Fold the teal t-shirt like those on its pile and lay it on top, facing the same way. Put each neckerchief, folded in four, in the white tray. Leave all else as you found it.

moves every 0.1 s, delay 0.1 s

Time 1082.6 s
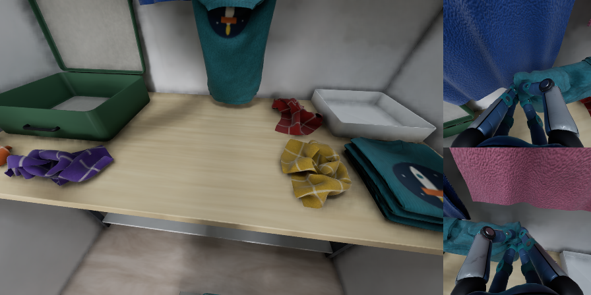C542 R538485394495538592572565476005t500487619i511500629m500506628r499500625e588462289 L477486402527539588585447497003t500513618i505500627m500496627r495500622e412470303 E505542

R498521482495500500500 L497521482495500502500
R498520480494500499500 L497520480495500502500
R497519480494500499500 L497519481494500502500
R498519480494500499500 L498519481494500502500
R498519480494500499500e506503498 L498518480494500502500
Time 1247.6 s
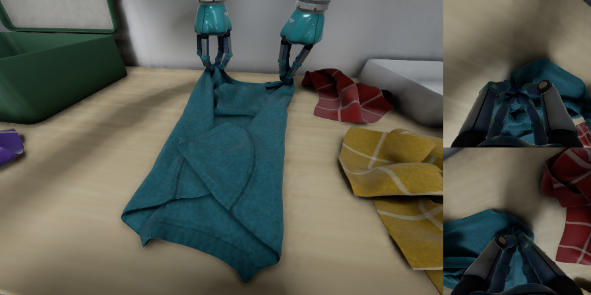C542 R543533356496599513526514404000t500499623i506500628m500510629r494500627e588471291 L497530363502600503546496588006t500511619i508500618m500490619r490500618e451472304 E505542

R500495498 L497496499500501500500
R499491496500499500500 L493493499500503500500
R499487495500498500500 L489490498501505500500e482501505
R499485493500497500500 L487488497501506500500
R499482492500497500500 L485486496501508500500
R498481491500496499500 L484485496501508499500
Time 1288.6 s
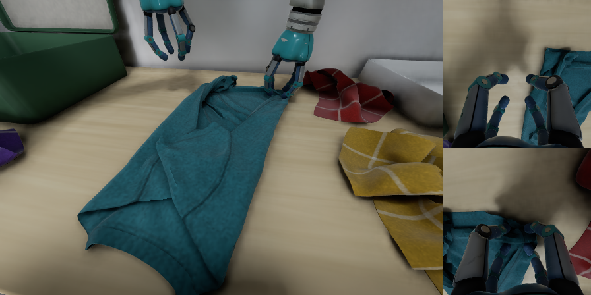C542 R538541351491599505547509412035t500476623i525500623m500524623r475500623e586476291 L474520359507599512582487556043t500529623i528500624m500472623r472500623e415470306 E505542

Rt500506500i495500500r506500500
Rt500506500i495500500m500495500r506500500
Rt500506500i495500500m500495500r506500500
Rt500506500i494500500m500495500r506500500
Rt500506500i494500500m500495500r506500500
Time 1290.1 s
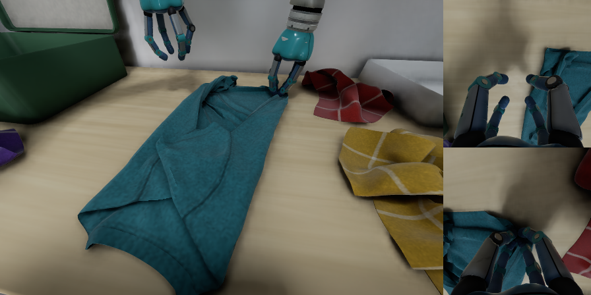C542 R538540351491599506547509412004t500491625i512500625m500508628r489500625e586476291 L474520359507599512582487557043t500529623i528500624m500472623r472500623e415470306 E505542

R500501500t500534474i457500460m500461456r543500460
Ri458500461m500462459
Ri459500462m500462461
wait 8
R500501499
hold
hold
hold
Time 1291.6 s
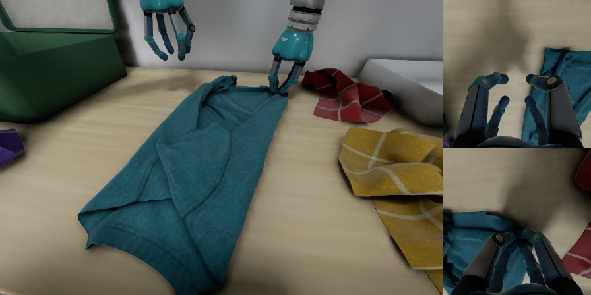C542 R538540352491599506547509412001t500493625i509500624m500507625r491500625e586476291 L474520359507599512582487556043t500529623i528500624m500472623r472500623e415470306 E505542

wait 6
R500497499500500499500
R500494499
R499489499500500498500
R499485500500500496500
R498484500500500496500m500463462
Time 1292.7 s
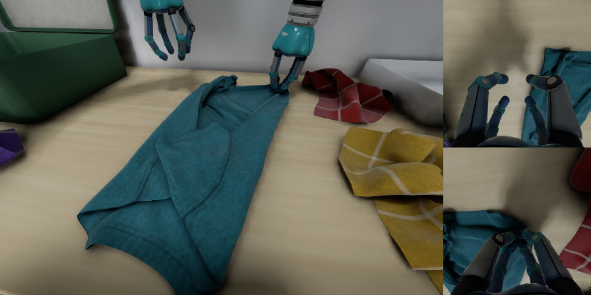C542 R538537351493600505548508412000t500493625i509500624m500507625r491500625e586474292 L474520359507599512582487556043t500529623i528500624m500472623r472500623e415470306 E505542

R499484500501501496500
R497485501503501495500
R494486502504500494500r541500461
R491488502505500494500
R490490503505500494500
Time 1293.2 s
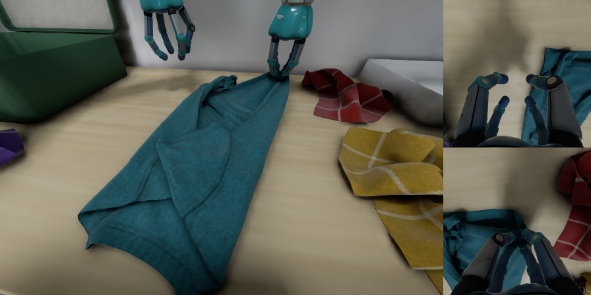C542 R536530353503600509548507412000t500493625i508500624m500507624r492500625e582469293 L474520359507599512582487556043t500529623i528500624m500472623r472500623e415470306 E505542

R491492503504500496500
R493494502503500497500
hold
R499498500
hold
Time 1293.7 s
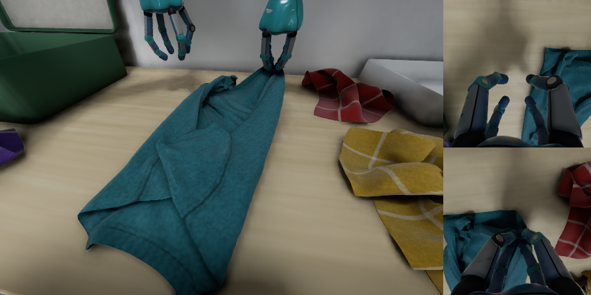C542 R533527354509598515548509413001t500493625i508500624m500507624r492500625e577466294 L474520359507599512582487557043t500529623i528500624m500472623r472500623e415470306 E505542

hold
R497499500501500498500
R494500501501500496500
R490501502501501494500
R489502502502501492500
R488503502503500491500
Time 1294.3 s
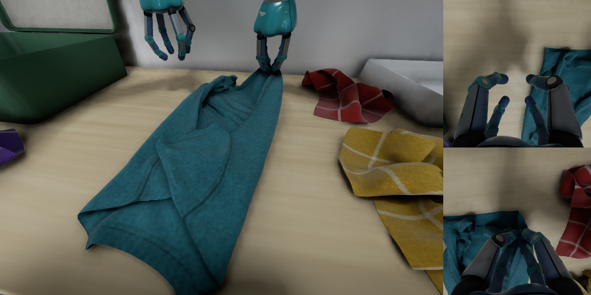C542 R530528355514598515548507413001t500493625i508500624m500507624r492500625e572466294 L474520359507599512582487556043t500529623i528500624m500472623r472500623e415470306 E505542

R488505503503500492500
R489507503503501493500
R490509502503501495500
R491510501502500497500
R493509500502500498500
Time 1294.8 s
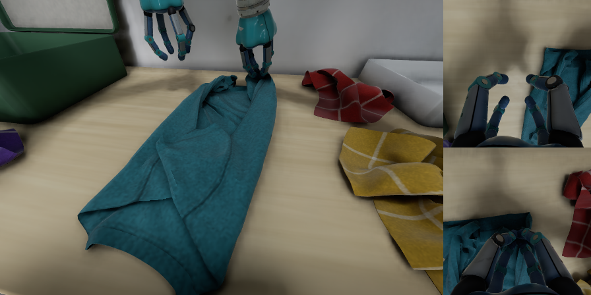C542 R524532357528594520548504412000t500493625i508500624m500507624r492500625e558469293 L474520359507599512582487557043t500529623i528500624m500472623r472500623e415470306 E505542

R495507500502500498500
R497506500
R498503500
hold
hold
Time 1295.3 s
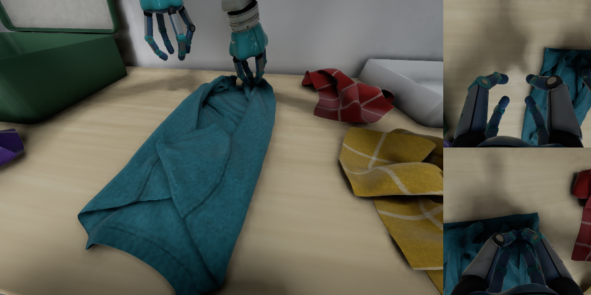C542 R522537358530593522548505412000t500493625i508500624m500507624r492500625e552472292 L474520359507599512582487556043t500529623i528500624m500472623r472500623e415470306 E505542

hold
R500501499
R499504499
R498503498
hold
hold
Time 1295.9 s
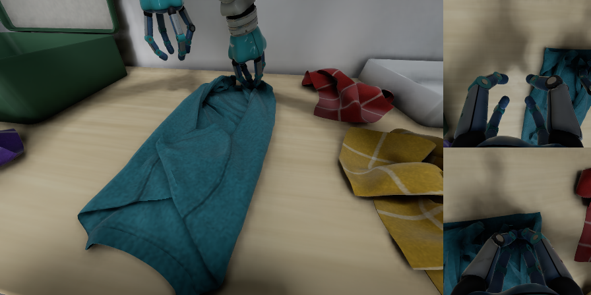C542 R521538357530593522548505412000t500493625i508500624m500507624r492500625e552473292 L474520359507599512582487556043t500529623i528500624m500472623r472500623e415470306 E505542

hold
Rt500529477i463500467m500466468r537500466
Rt500514489i479500485m500482484r521500484
Rt500495497i502500497m500504496r498500496
Rt500488499i511500499m500512499r489500499
Rt500486499i512500499m500513499r488500499
Rt500489500i511500500m500512501r489500500
Rt500497500i505500501m500505501r495500501
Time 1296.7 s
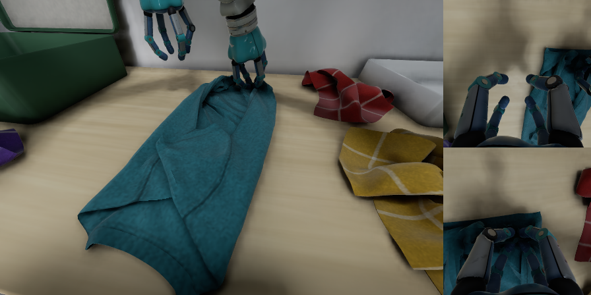C542 R521538357530593522548505412019t500483623i516500622m500516622r485500623e552473292 L474520359507599512582487556043t500529623i528500624m500472623r472500623e415470306 E505542

Ri501500501m500501501r499500501
Rt500504499i495500499m500495499r505500499
Rt500509496i486500494m500486494r514500494
Rt500512494i482500491m500482491r518500491
Rt500497502i504500502m500504502r496500502
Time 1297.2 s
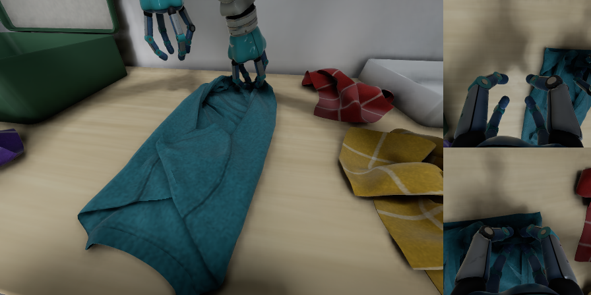C542 R521538357530593522548505412015t500485621i513500620m500513620r488500620e552473292 L474520359507599512582487556043t500529623i528500624m500472623r472500623e415470306 E505542

Ri511500505m500510505r489500505
Rt500491504i513500505m500512505r487500505
Rt500497501i505500502m500505502r494500502
R500495499t500499500i502500500m500502500 L500498497
R500488499499499501500 L500498493499500500500
